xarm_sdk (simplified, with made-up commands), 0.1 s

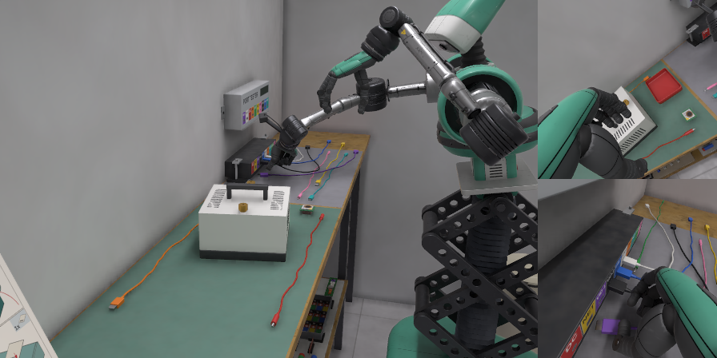R 654 -52 26, 45 -3 -89, 3 -100 4, 10, tips 18 29 107, 17 65 108, 7 44 74, -10 40 66, -21 39 60. L 373 332 308, 0 0 -100, -100 0 0, 61, tips 15 -9 125, 21 -85 126, 4 -85 125, -12 -86 122, -27 -87 110. Base. Camera 218 1621 538, 24 -92 -30, -97 -26 1
right.set_servo_cartesian([654.0, -51.6, 25.9, 177.3, -27.0, 2.7])
right.set_gripper_position(88)
right.move_thumb(17.8, 29.3, 106.7)
right.move_index(17.5, 64.8, 107.9)
right.move_middle(6.6, 43.6, 73.9)
right.move_ring(-10.3, 39.9, 65.9)
right.move_little(-21.2, 39.2, 59.6)
left.set_servo_cartesian([373.2, 331.8, 307.6, 180.0, 0.0, -90.1])
left.set_gripper_position(536)
left.move_thumb(15.3, -9.3, 124.5)
left.move_index(20.9, -84.9, 125.6)
left.move_middle(4.1, -84.7, 125.3)
left.move_ring(-12.4, -85.6, 121.6)
left.move_little(-27.0, -87.1, 109.5)
base.move(0.0, 0.0, 0.0)

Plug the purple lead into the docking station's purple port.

right.set_servo_cartesian([650.6, -48.5, 17.6, 179.1, -27.2, 5.9])
right.set_gripper_position(43)
right.move_thumb(17.8, 31.2, 106.7)
right.move_index(18.5, 62.8, 107.9)
right.move_middle(6.6, 43.6, 74.9)
right.move_ring(-10.3, 40.9, 65.9)
right.move_little(-21.2, 38.2, 59.6)
left.set_servo_cartesian([373.1, 331.7, 307.5, 180.0, 0.0, -90.1])
left.set_gripper_position(538)
left.move_thumb(15.4, -8.9, 124.5)
left.move_index(20.9, -84.4, 125.6)
left.move_middle(4.1, -84.4, 125.3)
left.move_ring(-12.4, -85.8, 121.6)
left.move_little(-27.0, -87.2, 109.5)
base.move(0.2, 0.0, 0.0)
